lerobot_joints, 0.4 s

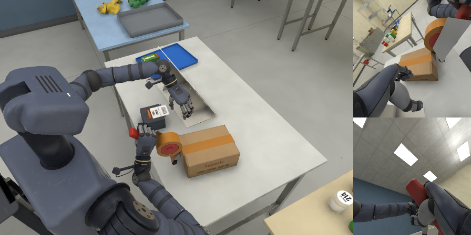R joints 28 19 -87 110 -112 -63 153, 361 119 308, 54 81 23, 24 -41 88, 0, tips -4 18 122, 20 36 76, 5 31 75, -8 22 72, -18 23 77. L joints 72 35 -71 77 103 -72 -55, 578 115 192, 0 0 -100, 0 100 0, 72, tips 15 -3 124, 21 -90 126, 4 -90 125, -13 -91 122, -27 -91 109. Torso joints 709. Base. Camera 28 -435 1024, 46 48 -75, 70 -72 -3
{"right_j1.pos": 28.3, "right_j2.pos": 19.0, "right_j3.pos": -86.8, "right_j4.pos": 110.2, "right_j5.pos": -111.7, "right_j6.pos": -62.9, "right_j7.pos": 152.9, "right_grip.pos": 0, "right_thumb_x.pos": -4.1, "right_thumb_y.pos": 18.5, "right_thumb_z.pos": 121.7, "right_index_x.pos": 19.9, "right_index_y.pos": 35.8, "right_index_z.pos": 76.0, "right_middle_x.pos": 5.1, "right_middle_y.pos": 30.8, "right_middle_z.pos": 74.5, "right_ring_x.pos": -7.5, "right_ring_y.pos": 22.0, "right_ring_z.pos": 71.5, "right_little_x.pos": -17.8, "right_little_y.pos": 23.5, "right_little_z.pos": 77.0, "left_j1.pos": 71.8, "left_j2.pos": 34.9, "left_j3.pos": -70.8, "left_j4.pos": 76.8, "left_j5.pos": 103.2, "left_j6.pos": -71.9, "left_j7.pos": -55.1, "left_grip.pos": 75, "left_thumb_x.pos": 15.3, "left_thumb_y.pos": -3.5, "left_thumb_z.pos": 124.1, "left_index_x.pos": 20.6, "left_index_y.pos": -90.1, "left_index_z.pos": 125.7, "left_middle_x.pos": 4.1, "left_middle_y.pos": -90.1, "left_middle_z.pos": 125.3, "left_ring_x.pos": -12.6, "left_ring_y.pos": -91.1, "left_ring_z.pos": 121.6, "left_little_x.pos": -26.9, "left_little_y.pos": -91.1, "left_little_z.pos": 108.5, "t1.pos": 709.1, "forward.pos": 0.0, "left.pos": 0.0, "turn_left.pos": 0.0}

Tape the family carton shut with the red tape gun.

{"right_j1.pos": 27.8, "right_j2.pos": 27.7, "right_j3.pos": -82.5, "right_j4.pos": 132.1, "right_j5.pos": -97.0, "right_j6.pos": -53.9, "right_j7.pos": 146.9, "right_grip.pos": 0, "right_thumb_x.pos": -8.2, "right_thumb_y.pos": 24.6, "right_thumb_z.pos": 120.4, "right_index_x.pos": 20.0, "right_index_y.pos": 34.8, "right_index_z.pos": 71.5, "right_middle_x.pos": 5.1, "right_middle_y.pos": 31.0, "right_middle_z.pos": 71.7, "right_ring_x.pos": -7.8, "right_ring_y.pos": 22.1, "right_ring_z.pos": 68.3, "right_little_x.pos": -15.2, "right_little_y.pos": 24.2, "right_little_z.pos": 76.9, "left_j1.pos": 71.7, "left_j2.pos": 35.0, "left_j3.pos": -70.8, "left_j4.pos": 77.0, "left_j5.pos": 103.2, "left_j6.pos": -71.8, "left_j7.pos": -55.1, "left_grip.pos": 74, "left_thumb_x.pos": 14.6, "left_thumb_y.pos": -3.1, "left_thumb_z.pos": 123.9, "left_index_x.pos": 20.6, "left_index_y.pos": -90.2, "left_index_z.pos": 125.7, "left_middle_x.pos": 4.1, "left_middle_y.pos": -90.3, "left_middle_z.pos": 125.3, "left_ring_x.pos": -12.6, "left_ring_y.pos": -90.4, "left_ring_z.pos": 121.8, "left_little_x.pos": -27.2, "left_little_y.pos": -92.7, "left_little_z.pos": 107.6, "t1.pos": 709.2, "forward.pos": -0.1, "left.pos": 0.0, "turn_left.pos": 0.0}
